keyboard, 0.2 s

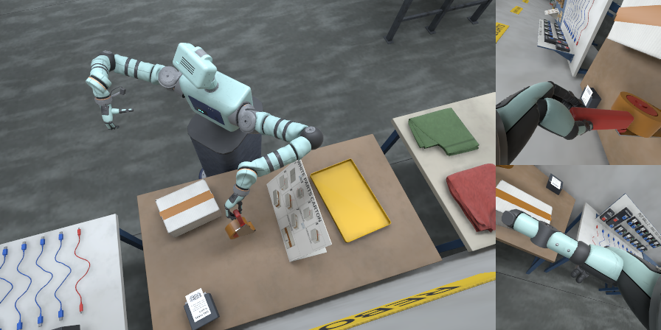R -611 1078 730, 2 98 18, -13 18 -98, 45, tips 100 -3 38, 18 54 105, 4 54 106. L -70 1157 330, 24 89 -39, 85 0 52, 16, tips 14 -25 104, 19 -53 106, 3 -54 106. Base. Camera 1480, -2 90 43, 100 2 0

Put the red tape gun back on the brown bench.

R> f1 w1 L> a1 f5 w3 i7 j4 x15
